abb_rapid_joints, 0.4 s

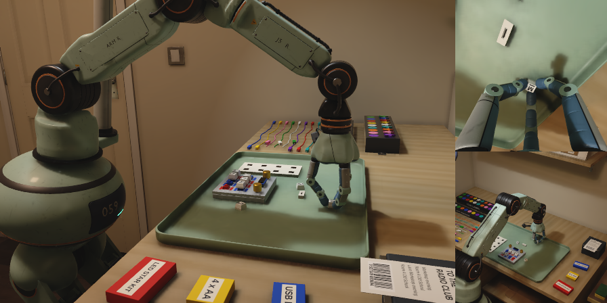R joints -2 46 71 0 54 1, 601 19 24, 0 0 -100, 100 2 0, 15, tips 0 -15 147, 15 9 147, -12 7 146. Torso joints 258. Base. Camera 644 -768 352, -32 91 -27, 95 32 -4
MoveAbsJ [-1.8,46.0,70.9,-0.4,54.2,0.9], vmax, fine, tool0;
g_MoveTo 15.1;
Set_thumb [0.0,-15.0,146.8];
Set_index [15.1,8.8,146.9];
Set_middle [-12.1,7.3,146.2];
Set_torso [257.6];
Set_base [0.0,0.0,0.0];

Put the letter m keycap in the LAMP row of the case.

MoveAbsJ [-2.3,38.7,77.9,-0.5,54.4,-7.8], vmax, fine, tool0;
g_MoveTo 0.5;
Set_thumb [0.0,-11.0,144.8];
Set_index [9.1,4.8,143.9];
Set_middle [-8.1,5.3,144.2];
Set_base [-0.1,0.2,0.0];
